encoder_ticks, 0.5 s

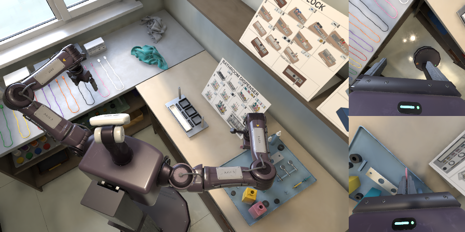R joints 98 72 -111 90 -76 2 8, 454 -448 896, 0 -1 -100, 99 17 0, 3. L joints -1 136 1 104 -74 44 112, 398 442 1153, 0 0 -100, 0 -100 0, 110. Torso joints 740. Base. Camera -190 -356 2190, 46 23 -86, 35 -93 -6
3161,2870,783,3073,1182,2070,2138,3,2032,3600,2055,3235,1205,2552,3320,110,740,0,0,2048

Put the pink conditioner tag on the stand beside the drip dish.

3176,2621,752,3033,1213,2123,2577,0,2035,3600,2054,3236,1204,2552,3319,110,740,0,0,2048
